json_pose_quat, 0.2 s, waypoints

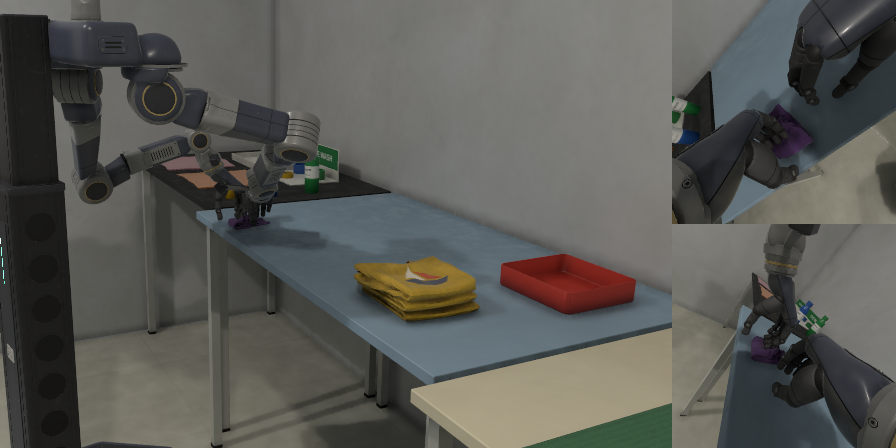R 511 105 48, 21 36 -91, 46 78 42, 20, tips 15 29 124, 21 64 125, 4 65 125, -13 65 122, -28 67 109. L 504 215 32, -12 3 -99, -96 26 13, 44, tips 15 -19 125, 21 -78 126, 4 -78 126, -12 -75 121, -28 -77 109. Base. Camera -599 -1622 564, 61 75 -25, 78 -63 2
{"right": {"position": [0.511, 0.105, 0.048], "rotation": [0.055, 0.259, 0.942, 0.208], "gripper": 0.020, "thumb": [0.015, 0.029, 0.124], "index": [0.021, 0.064, 0.125], "middle": [0.004, 0.065, 0.125], "ring": [-0.013, 0.065, 0.122], "little": [-0.028, 0.067, 0.109]}, "left": {"position": [0.504, 0.215, 0.032], "rotation": [0.039, 0.607, -0.792, -0.051], "gripper": 0.044, "thumb": [0.015, -0.019, 0.125], "index": [0.021, -0.078, 0.126], "middle": [0.004, -0.078, 0.126], "ring": [-0.012, -0.075, 0.121], "little": [-0.028, -0.077, 0.109]}, "base": [0.000, 0.000, 0.000]}

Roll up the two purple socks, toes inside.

{"right": {"rotation": [0.056, 0.259, 0.942, 0.208], "index": [0.021, 0.065, 0.126], "middle": [0.004, 0.065, 0.126], "ring": [-0.013, 0.065, 0.121], "little": [-0.028, 0.066, 0.110]}, "left": {"position": [0.495, 0.216, 0.027], "rotation": [0.010, 0.608, -0.793, -0.013], "gripper": 0.041, "thumb": [0.015, -0.019, 0.124], "index": [0.021, -0.076, 0.125], "middle": [0.004, -0.075, 0.125]}}
